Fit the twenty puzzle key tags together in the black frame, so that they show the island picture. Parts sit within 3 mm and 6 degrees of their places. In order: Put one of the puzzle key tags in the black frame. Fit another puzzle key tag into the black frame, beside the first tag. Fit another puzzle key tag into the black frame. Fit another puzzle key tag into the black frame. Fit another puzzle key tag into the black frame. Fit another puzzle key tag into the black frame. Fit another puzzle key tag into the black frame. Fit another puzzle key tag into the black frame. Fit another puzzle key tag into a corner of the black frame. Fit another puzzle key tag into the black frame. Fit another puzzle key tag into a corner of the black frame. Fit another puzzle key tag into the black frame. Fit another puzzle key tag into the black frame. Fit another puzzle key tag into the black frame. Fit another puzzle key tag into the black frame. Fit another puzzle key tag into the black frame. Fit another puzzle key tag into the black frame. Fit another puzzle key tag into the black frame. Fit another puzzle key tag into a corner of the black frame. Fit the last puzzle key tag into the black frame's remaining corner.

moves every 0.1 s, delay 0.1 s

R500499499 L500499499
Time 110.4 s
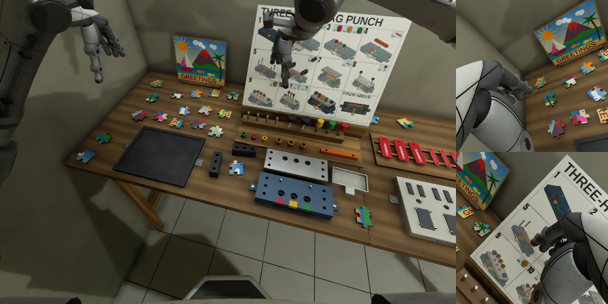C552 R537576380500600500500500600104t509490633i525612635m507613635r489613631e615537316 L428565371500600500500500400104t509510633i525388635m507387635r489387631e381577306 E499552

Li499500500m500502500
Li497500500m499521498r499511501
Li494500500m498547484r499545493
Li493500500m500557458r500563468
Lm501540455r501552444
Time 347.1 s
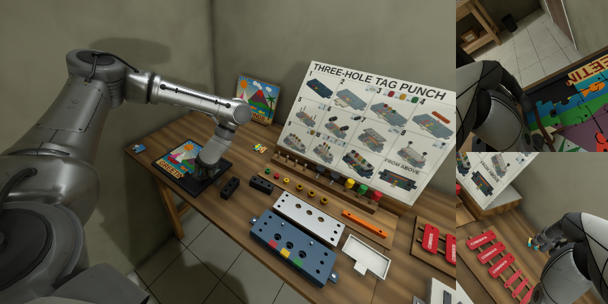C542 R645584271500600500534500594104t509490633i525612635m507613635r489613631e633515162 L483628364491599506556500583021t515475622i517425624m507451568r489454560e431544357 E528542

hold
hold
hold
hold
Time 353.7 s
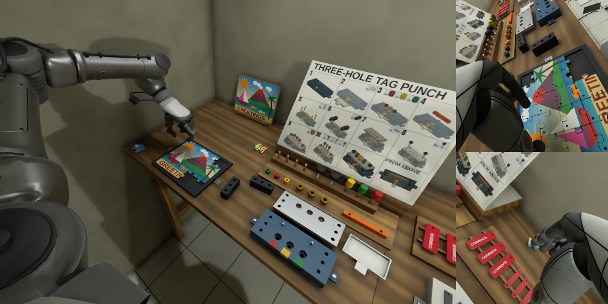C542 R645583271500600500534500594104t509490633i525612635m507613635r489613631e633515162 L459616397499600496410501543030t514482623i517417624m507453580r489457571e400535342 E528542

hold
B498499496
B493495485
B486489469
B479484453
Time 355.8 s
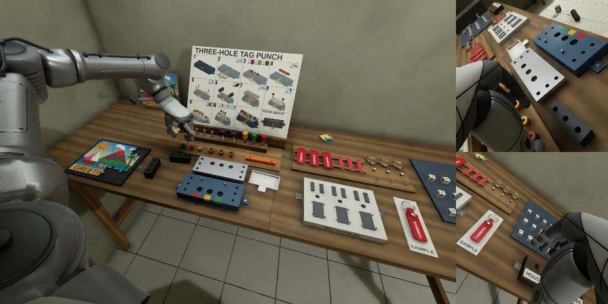C542 R645583271500600500534500594104t509490633i525612635m507613635r489613631e633515162 L459615397499600496410501543030t514482623i517417624m507453580r489457571e400535342 E528542

hold
hold
L497499499500498500500
L483501504500489500500
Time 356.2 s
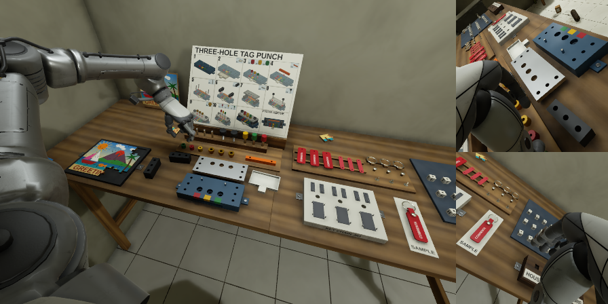C542 R645583271500600500534500594104t509490633i525612635m507613635r489613631e633515162 L459616397499600496410501543030t514482623i517417624m507453580r489457571e400535342 E528542

L466503510501478500500
L456504515501468500500
L454505518501463500500
L459506520501461500500e482493482
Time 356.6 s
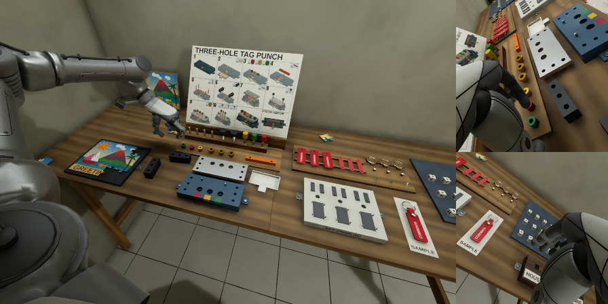C542 R645583271500600500534500594104t509490633i525612635m507613635r489613631e633515162 L445617402500600496400500510030t514482623i517417624m507453580r489457571e393534336 E528542

L466506522502460500500e486492485
L475505524502460501500e491493490
L481506525502460501500e496492494
L489506526502462501500e502493500
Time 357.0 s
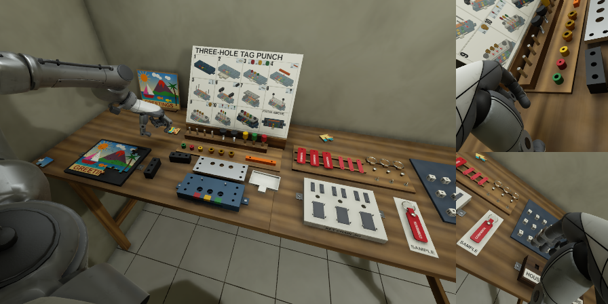C542 R645583271500600500534500594104t509490633i525612635m507613635r489613631e634515162 L432620412501600497411500454030t514482623i517417624m507453580r489457571e387531330 E528542

L495505526502464502500
L502504523502469501500
L506502520502474501500e519486513
L507502518501477501500e519491514
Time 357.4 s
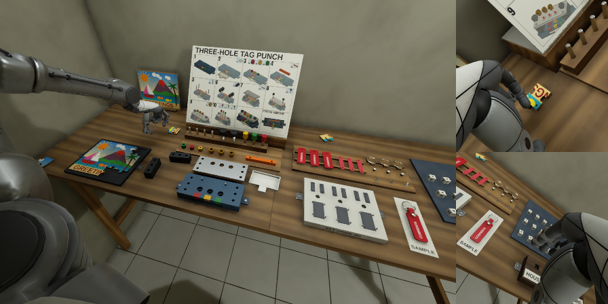C542 R645583271500600500534500594104t509490633i525612635m507613635r489613631e633515162 L430623422501600499443499418030t514482623i517417624m507453580r489457571e389528331 E528542

L509501517501478501500e511504511
L510502517502479501500e506515510
L509502515502483500500
L505500508502491500500
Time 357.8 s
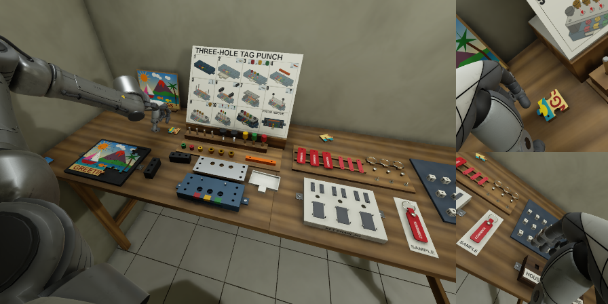C542 R645583271500600500534500594104t509490633i525612635m507613635r489613631e633515162 L434624430500600499471499404030t514482623i517417624m507453580r489457571e394528336 E528542

L501499502
hold
hold
L508508506
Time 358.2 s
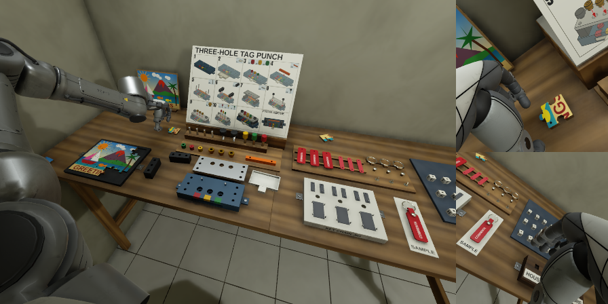C542 R645583271500600500534500594104t509490633i525612635m507613635r489613631e633515162 L434624431500600500476500403030t514482623i517417624m507453580r489457571e394530337 E528542

L515516512
L514519511
L507516506500501500500
L502510501
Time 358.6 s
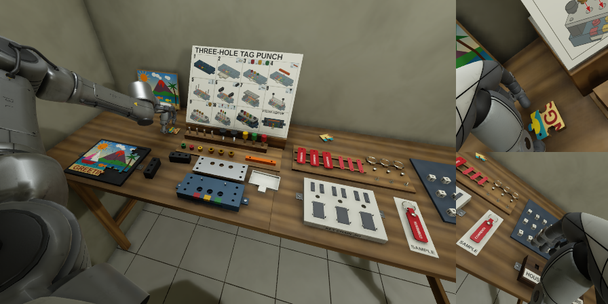C542 R645583271500600500534500594104t509490633i525612635m507613635r489613631e633515162 L438630435500600500476500403030t514482623i517417624m507453580r489457571e399534341 E528542

L500506499
hold
hold
hold
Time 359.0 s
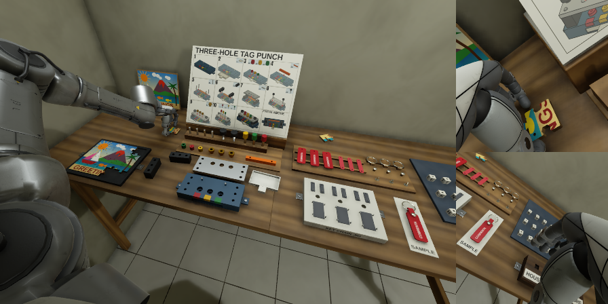C542 R645583271500600500534500594104t509490633i525612635m507613635r489613631e633515162 L439633435500600500475500403030t514482623i517417624m507453580r489457571e401536343 E528542

Lt500498499i500502500
Lt501495499i501505500
hold
Li500505500
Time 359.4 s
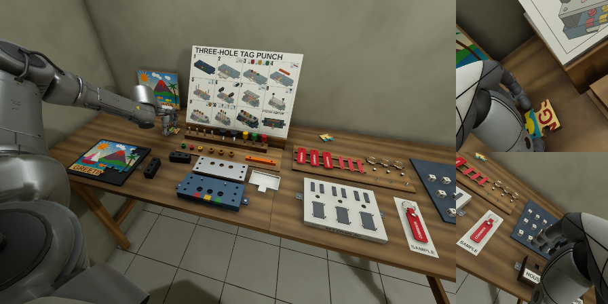C542 R645583271500600500534500594104t509490633i525612635m507613635r489613631e633515162 L439633435500600500475500403027t515480622i517420624m507453580r489457571e400536342 E528542

Li500505500
Lt500497500i500505500
Lt501496500i501505500
Lt500499500i500502499
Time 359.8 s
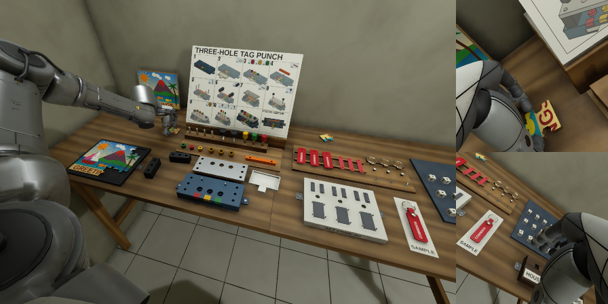C542 R645583271500600500534500594104t509490633i525612635m507613635r489613631e633515162 L439633435500600500475500403021t515477622i517426624m507453580r489457571e400536342 E528542

Lt500496499i501505498m500500498r500500498
Lt500496499m500500497r500500497
Lt501494499i501505499m500500496r500500497
L500497499i501506499m500500497r500500497
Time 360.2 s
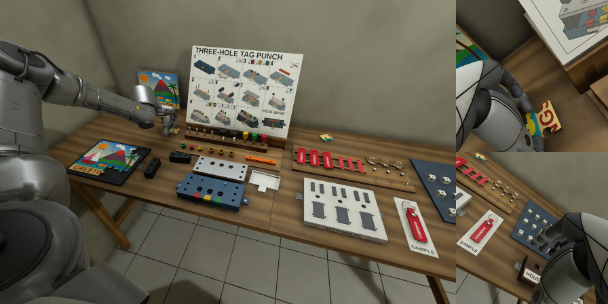C542 R645583271500600500534500594104t509490633i525612635m507613635r489613631e633515162 L439633435500600500475500403021t515477622i518427623m507453578r489457570e400536342 E528542

L500494499t501493499i501507498m500500497r500500497
L500488499t501492498i501508497m500500497r500500497
L500484499t501491498i501509497m500500497r500499497
L500484499t501490498i501510497m500500497r500499497
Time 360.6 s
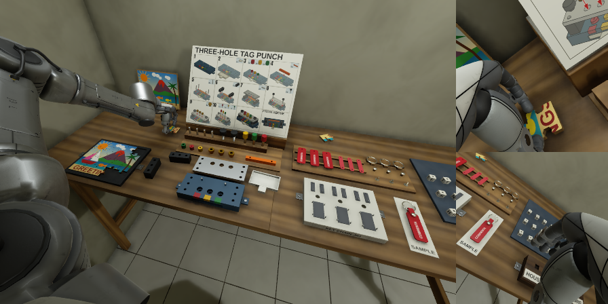C542 R645583271500600500534500594104t509490633i525612635m507613635r489613631e633515162 L439631435500600500475500403020t515476622i518427624m507453574r489457566e400535342 E528542

L499487499t501489498i502510496m500500497
L499491499t501489498m500500497r500499498
hold
Lt501489497m500499498r500499498
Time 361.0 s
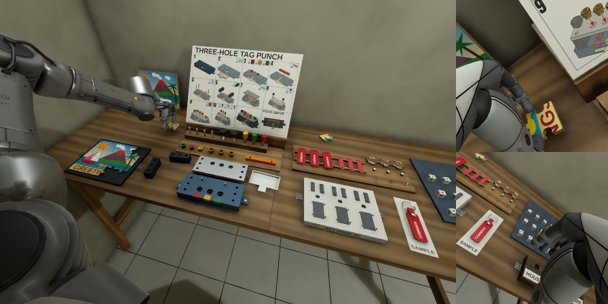C542 R645583271500600500534500594104t509490633i525612635m507613635r489613631e633515162 L439626435500600500475500403020t515476622i518427624m507453570r489455562e399532341 E528542

hold
L499499496500501500500
L491499484500510500500
L481499471500519499500
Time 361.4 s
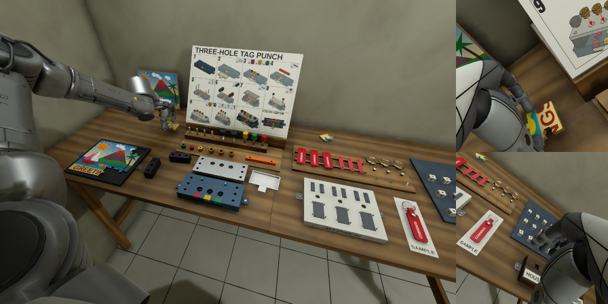C542 R645583271500600500534500594104t509490633i525612635m507613635r489613631e633515162 L439626434500600500473500404021t515476622i518426624m507452568r489454561e399532340 E528542

L475498465500523499500e477491479
L475499465499523499500e475500478
L477500464499524499500e474508478
L476500460498527499500e474510476
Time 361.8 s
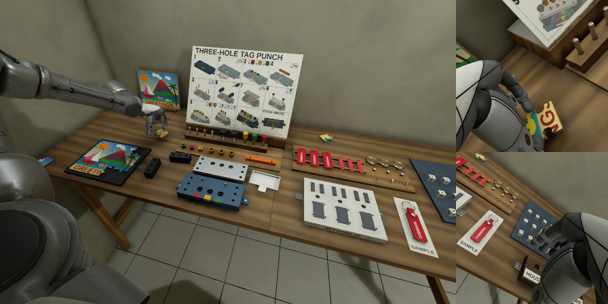C542 R645583271500600500534500594104t509490633i525612635m507613635r489613631e633515162 L429626421500600500444500417021t515476622i518426624m507452568r489454561e390529332 E528542

L473498456498530499500
L470497452498533498500
L469497451498535498500
L468497451498535498500
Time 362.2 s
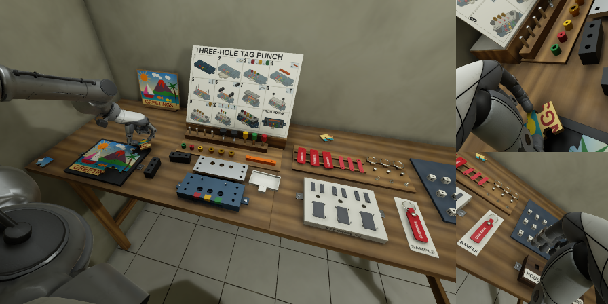C542 R645583271500600500534500594104t509490633i525612635m507613635r489613631e633515162 L419626406501600498418500443021t515476622i518426624m507452568r489454561e379530322 E528542

L468498450497535499500
L469499451497534499500
L470501454497532499500
L475504462497526500500
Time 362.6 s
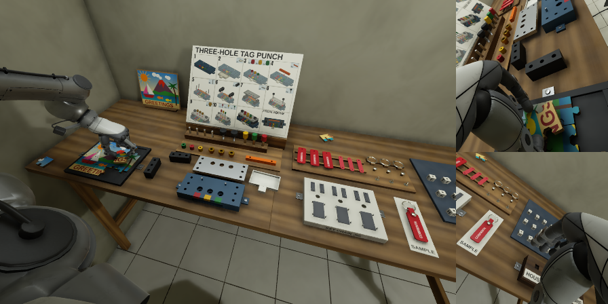C542 R645583271500600500534500594104t509490633i525612635m507613635r489613631e634515162 L406625386500600497401500489021t515476622i518426624m507452568r489454561e376529316 E528542

L481507471497520500500
L489506483498512500500
L495503492
hold
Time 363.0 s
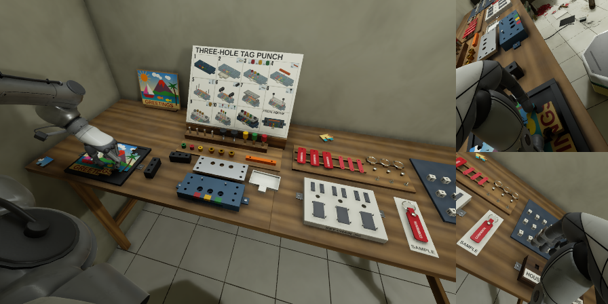C542 R645583271500600500534500594104t509490633i525612635m507613635r489613631e634515162 L398628374500600494402501519021t515476622i518426624m507452568r489454561e375529315 E528542

hold
L500500499499500500500
L499501499498500500500
L499501498
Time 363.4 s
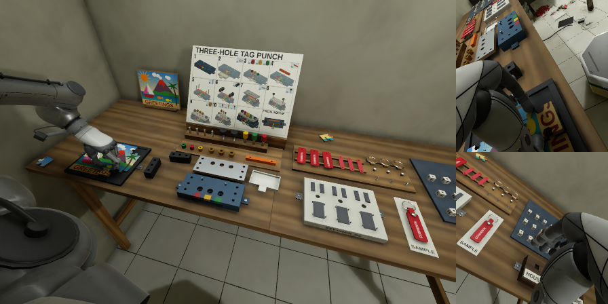C542 R645583271500600500534500594104t509490633i525612635m507613635r489613631e634515163 L397628373500600493402501520021t515476622i518426624m507452568r489454561e375530315 E528542

L500501499
L501501499
L500501499
L500501499
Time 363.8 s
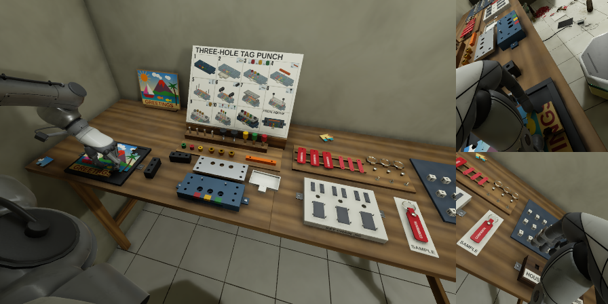C542 R645583271500600500534500594104t509490633i525612635m507613635r489613631e634515162 L397629373500600492402501520021t515476622i518426624m507452568r489454561e375530316 E528542

L500501499
L500501499
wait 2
L500501499
hold
L500502499
hold
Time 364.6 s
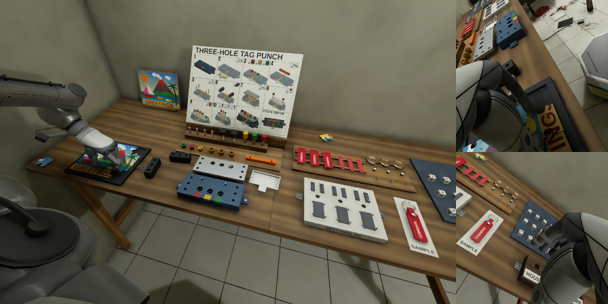C542 R645583271500600500534500594104t509490633i525612635m507613635r489613631e634515163 L397630373499600492402501519021t515476622i518426624m507452568r489454561e375531316 E528542

hold
L500501499
L500499499499500500500t503489498i500510497m500499499r500499499
L500497501490500502500t503489498
L501495502482500504500t503489498
L501496502486500504500t503490498
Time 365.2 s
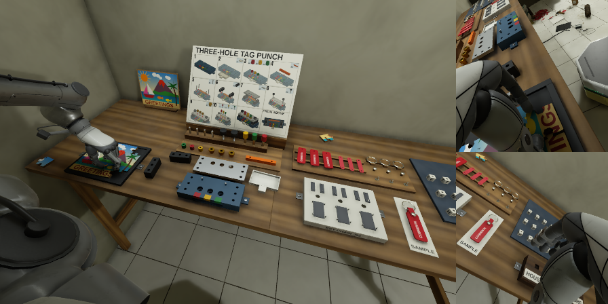C542 R645583271500600500534500594104t509490633i525612635m507613635r489613631e634515163 L397629373499599487402501519021t515476622i517426624m507451567r489454560e376532318 E528542

Lt503490498e506503509
Lt503490498
L500498498500500500500t503490498
Lt503490498
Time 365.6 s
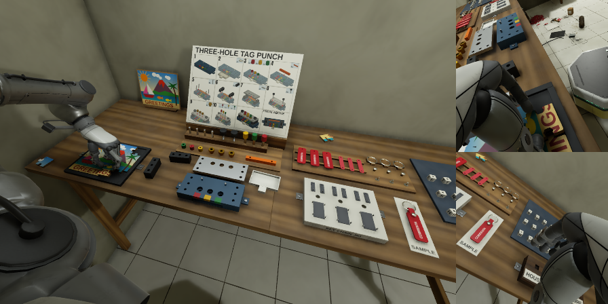C542 R645583271500600500534500594104t509490633i525612635m507613635r489613631e634515162 L397629373495597475402500519021t515476622i517426624m507451567r489453560e379535322 E528542

Lt503490498
Lt503490498
Lt503490497
L506493503500505500500t503490497
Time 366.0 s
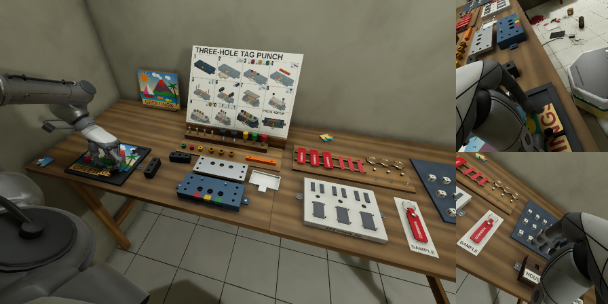C542 R645583271500600500534500594104t509490633i525612635m507613635r489613631e634515162 L397629373495597474402500519021t515475622i517426624m507451567r489453560e379535322 E528542

L518483511500514500500t503490497
L527477516500520500500t503490498i502511496
L527479516500521500500
L520486511500515500500
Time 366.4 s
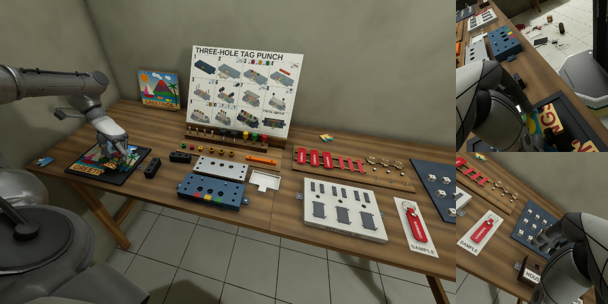C542 R645583271500600500534500594104t509490633i525612635m507613635r489613631e634515163 L403623377491597476406500535021t515475622i517426624m507451567r489453560e382536326 E528542

L509493505500507500500
hold
L499499498
hold
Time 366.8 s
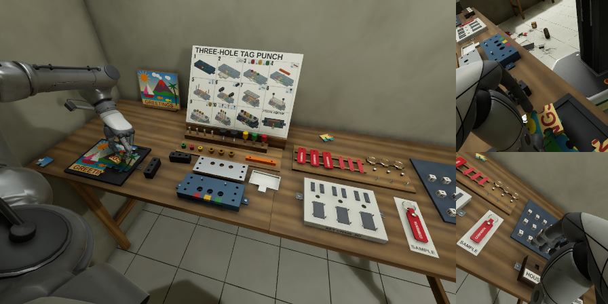C542 R645583271500600500534500594104t509490633i525612635m507613635r489613631e633515162 L408620380488597477412500548021t515475622i518426624m507451567r489453560e385536330 E528542

L494504495500495500500
L481512487500486499500
L472518481500481499500t503490498
L472519482500481499500t503490498
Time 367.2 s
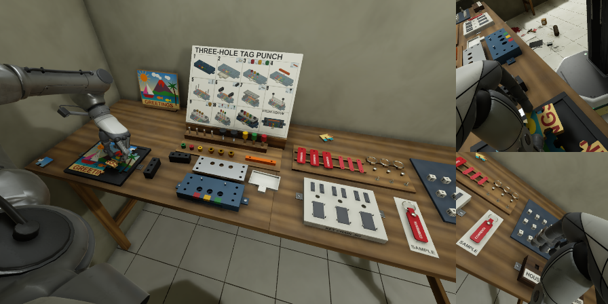C542 R645583271500600500534500594104t509490633i525612635m507613635r489613631e633515162 L403623377491597475407501536021t515475622i518426624m507451567r489453560e383536327 E528542

L481514487500487500500t503490498
L491506494501494500500t503490498
Lt503490498
Lt503490498
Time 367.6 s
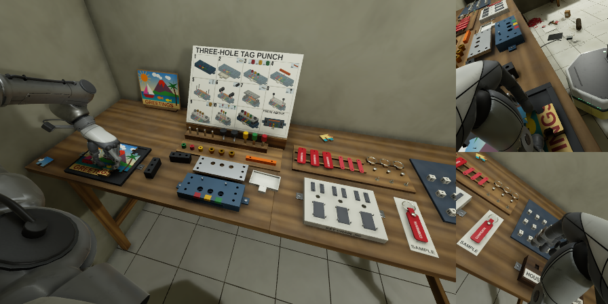C542 R645583271500600500534500594104t509490633i525612635m507613635r489613631e634515162 L397628373496597475402501521021t515475622i518426624m507451567r489453560e379536323 E528542

L501499499500500500500t503490498
L501499499497500501500t503490498
L502499501493501502500t503490498
L502499503490501503500t503490497
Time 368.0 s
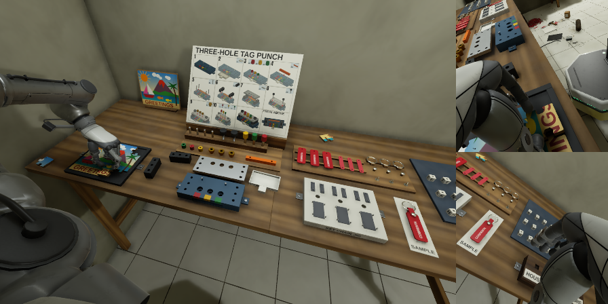C542 R645583271500600500534500594104t509490633i525612635m507613635r489613631e634515163 L397628373495596472402501522021t515475623i518426624m507451567r489453560e379536323 E528542

L502500503489501504500t503490497e515513520
L501500502491501503500t503490498
Lt503490498
L500500498t503490498
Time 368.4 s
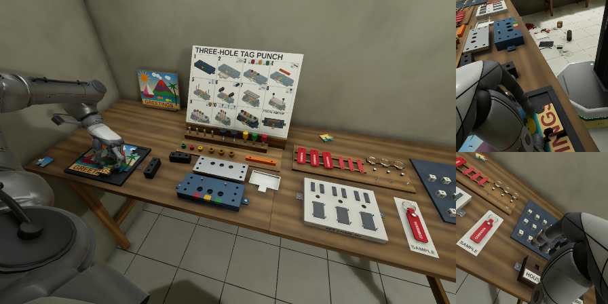C542 R645583271500600500534500594104t509490633i525612635m507613635r489613631e634515162 L398628374491591460403500523021t515475622i518426624m507451567r489453560e384541329 E528542

L500501498500500500500t503490498
L500502499t503490498
Lt503490498
L500500499t503490497
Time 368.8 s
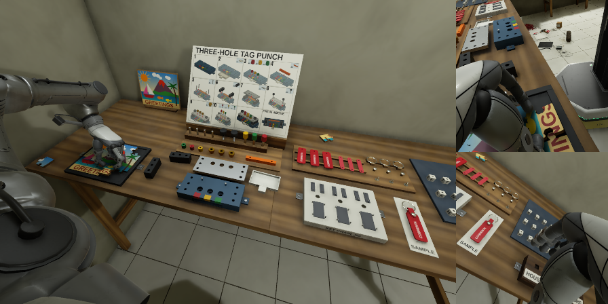C542 R645583271500600500534500594104t509490633i525612635m507613635r489613631e634515162 L398629374491591459403500523021t515475623i518426624m507451567r489453560e385542330 E528542

L500499497500499500500t503490497
Lt503490498
Lt503490498
L500499499502500500500t503490498
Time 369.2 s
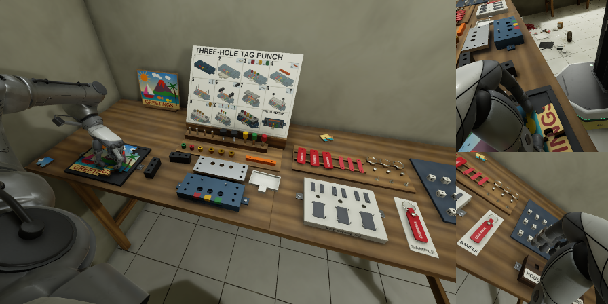C542 R645583271500600500534500594104t509490633i525612635m507613635r489613631e634515162 L397629374491591459402500522021t515475622i518426624m507451567r489453560e385541330 E528542

L500499498504500499500t503490498
L499499497506500498500t503490498
L499499497508500498500t503490497
L499499497508500498500t503490497
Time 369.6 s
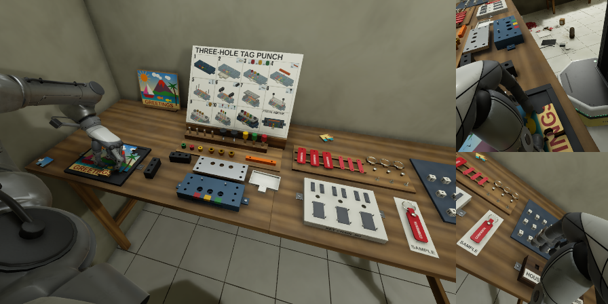C542 R645583271500600500534500594104t509490633i525612635m507613635r489613631e633515162 L397629373492593463402500522021t515475623i518426624m507451567r489453560e383540328 E528542

L500499497508500498500t503490497
L500500497507500498500t503490498
Lt503490498
Lt503490498
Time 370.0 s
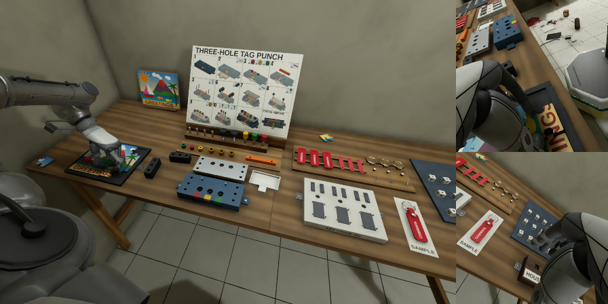C542 R645583271500600500534500594104t509490633i525612635m507613635r489613631e634515162 L397630373495596474403501522021t515475622i518426624m507451567r489453560e380536324 E528542

Lt503490498
Lt503490498
L500499499t503490498
L500500499t503490498i501511496
L500501499t502495499i501506498
Lt500500499i501500500
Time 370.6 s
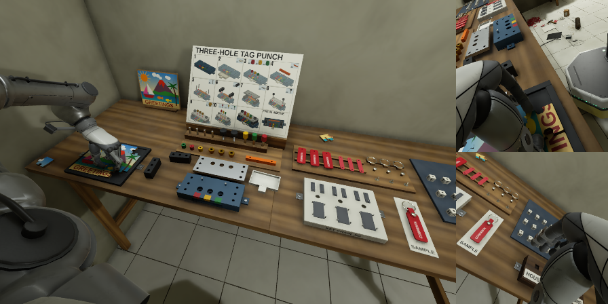C542 R645583271500600500534500594104t509490633i525612635m507613635r489613631e634515162 L397630373495597475402501522021t515476623i517426624m507451567r489453560e379536323 E528542

Lt500501500i500499500
hold
Lt500502500i500498500m500500501r500500501
Lt499503500i499495500m500501506r500502505
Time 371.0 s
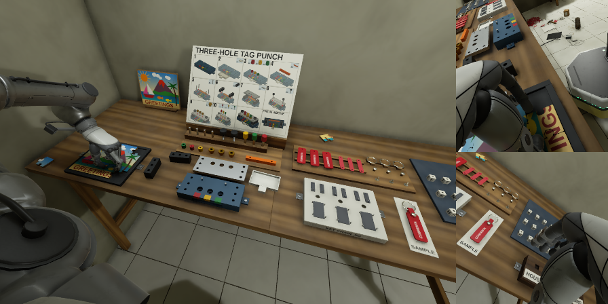C542 R645583271500600500534500594104t509490633i525612635m507613635r489613631e634515162 L397630373495597475402501522022t515476622i518425624m507451567r489453560e379536323 E528542

Lt500502500r500501505
Lt500501500i499498499m500500506r500501506
L500497499t500499500m500500506r500501506
L500494499m500501506r500501505
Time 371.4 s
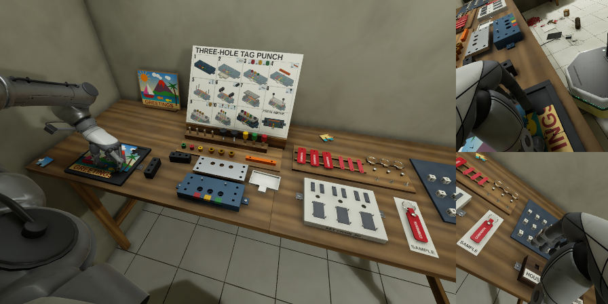C542 R645583271500600500534500594104t509490633i525612635m507613635r489613631e634515162 L397630373495597475402501522026t515478622i517421624m507452574r489455566e379536323 E528542

L500489499t500503500i500497500r500501504
L500483499t499504500i499496500
L500482499m500500501
L500484499
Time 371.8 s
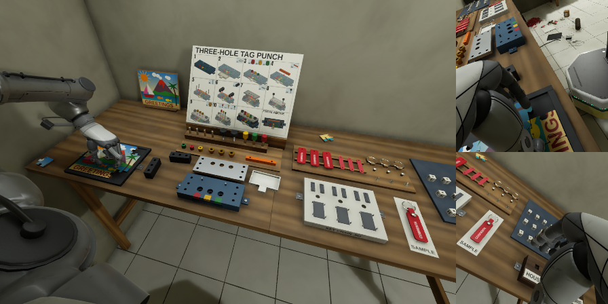C542 R645583271500600500534500594104t509490633i525612635m507613635r489613631e634515162 L397625373495597475403501522029t515481622i516418623m507453579r489456571e379534322 E528542

L500489499
hold
hold
L500499499
hold
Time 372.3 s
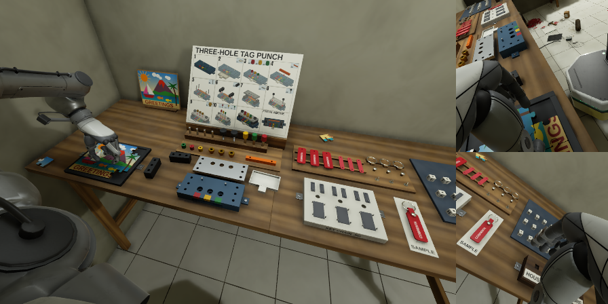C542 R645583271500600500534500594104t509490633i525612635m507613635r489613631e634515162 L397622373495597475402501522030t514482622i516417623m507453580r489456571e378533321 E528542

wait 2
Le497506498
Le495509496
Le494511495
hold
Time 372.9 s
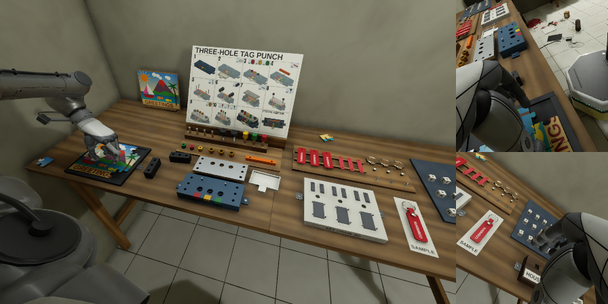C542 R645583271500600500534500594104t509490633i525612635m507613635r489613631e634515162 L397622373495597475402501522030t514482622i516417623m507453580r489456571e377534319 E528542

Le496509497
Le495511496
Le494514496
L500499499e495512496
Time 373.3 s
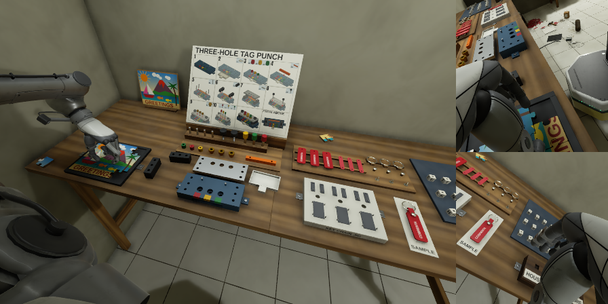C542 R645583271500600500534500594104t509490633i525612635m507613635r489613631e634515162 L397622373495597475403501522030t514482622i516417623m507453580r489456571e375538318 E528542

Le495513495
L501499499e494517495
Le494518494
Le494521495
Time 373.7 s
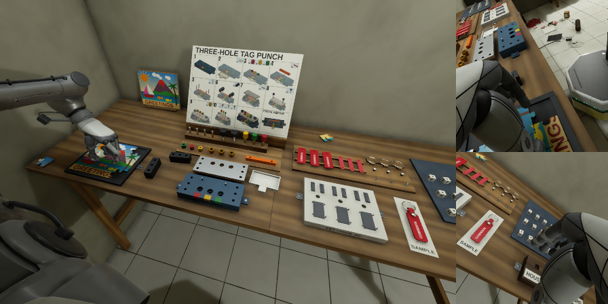C542 R645583271500600500534500594104t509490633i525612635m507613635r489613631e634515162 L397622373495597475402501522030t514482622i516417623m507453580r489456571e372543315 E528542

Le494525494
Le494528493
Le496532493
Le498534495
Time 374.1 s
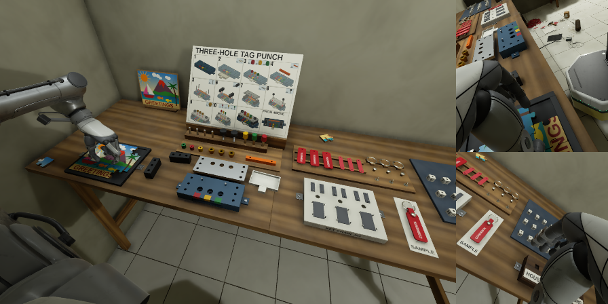C542 R645583271500600500534500594104t509490633i525612635m507613635r489613631e634515163 L397622373495597475402501522030t514482622i516417623m507453580r489456571e370553312 E528542

L500499499e500535495
L492499499500491500500e496523489
L481499498500479500500
L471500497500469500500
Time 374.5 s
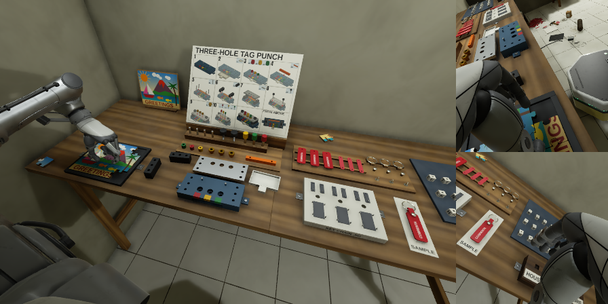C542 R645583271500600500534500594104t509490633i525612635m507613635r489613631e634515162 L396622373496597475402501517030t514482622i516417623m507453580r489456571e368565309 E528542

L467499497500464500500
L465499497500462500500
L465499498500461500500
L466500498500461501500
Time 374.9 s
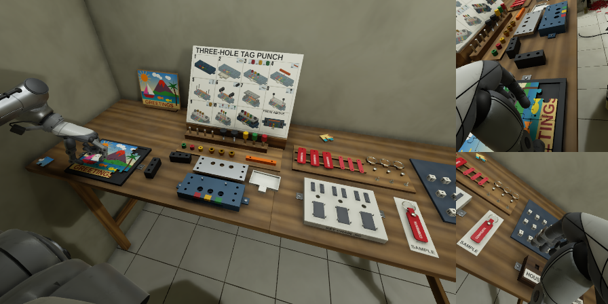C542 R645583271500600500534500594104t509490633i525612635m507613635r489613631e634515163 L384622373509597475405501468030t514482622i516417623m507453580r489456571e362561296 E528542

L468500497500461501500e487492459
L471500497501461501500e488488459
L472500497501461501500e490491459
L475501498501461500500e493509459
